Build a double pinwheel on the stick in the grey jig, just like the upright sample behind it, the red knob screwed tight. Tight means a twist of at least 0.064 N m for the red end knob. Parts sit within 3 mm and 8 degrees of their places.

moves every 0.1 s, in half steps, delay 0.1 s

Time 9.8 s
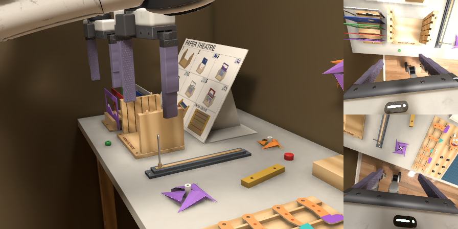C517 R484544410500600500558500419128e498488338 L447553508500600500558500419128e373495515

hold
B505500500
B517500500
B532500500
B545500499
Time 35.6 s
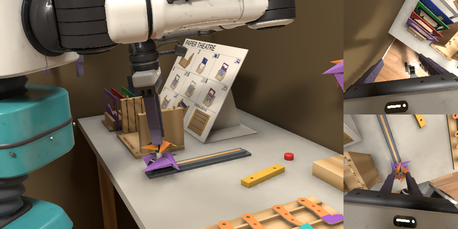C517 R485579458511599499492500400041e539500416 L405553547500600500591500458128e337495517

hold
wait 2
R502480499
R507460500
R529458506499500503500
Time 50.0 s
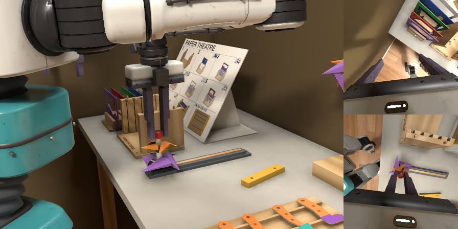C517 R485576458499600500592501538023e541500409 L405553547500600500591500458128e337495517

R500500500500616500500
R500500500500616500500
R500500500500616500500
R500500500500618500500e499498503 Le499500498
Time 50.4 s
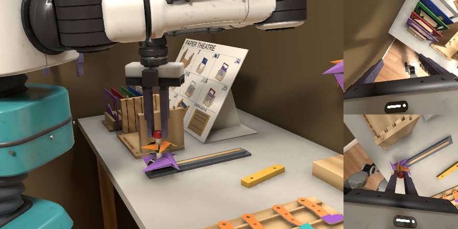C517 R485576458500600500589500453023e541501409 L405553547500600500591500458128e337495517

R500500500500618500500
R500500500500618500500
R500500500500618500500
R500500500500616500500e502498499
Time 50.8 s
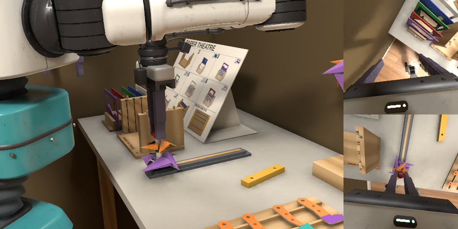C517 R485576458500600500518500402023e541501409 L405553547500600500591500458128e337494516

R500500500500616500500
R500500500500618500500
R500500500500618500500e500502500
R500500500501618502500
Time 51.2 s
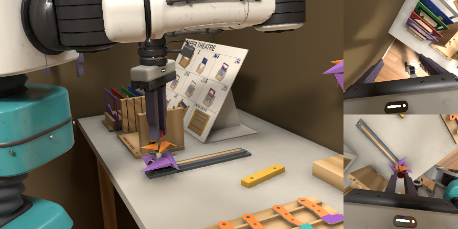C517 R485576458500600500444500417023e541501409 L405553547500600500591500458128e337494517

R500500500501618502500
R500502500500618500500e500500500 Le500502500
R500502500498616501500
R500500500498616501500
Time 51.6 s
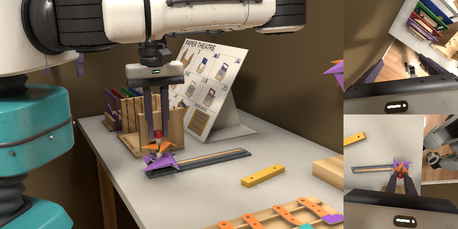C517 R485576458500600500400500504023e541502409 L405553547500600500591500458128e337494517

R500500500500618500500
R500500500500618500500e502500499
R500500500500618500500
R500500500500618500500
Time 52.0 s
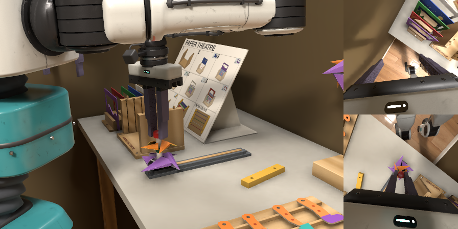C517 R485576458500600500440500580023e541502409 L405553547500600500591500458128e337494517

R500500500500618500500e501500502
R500500500500608500510
R500500500500566500508
R500500500500524500500
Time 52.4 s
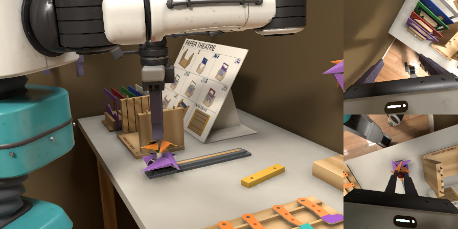C517 R485576458500600500512500599023e541503408 L405553547500600500591500458128e337494517

hold
hold
hold
hold
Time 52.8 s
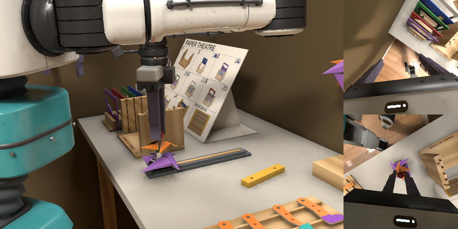C517 R485576458500600500523500597031e541503408 L405553547500600500591500458128e337494517

hold
R500500500500450500500
R500500500500400500500e500496504
R500500500500384500500
R500500500500382500500
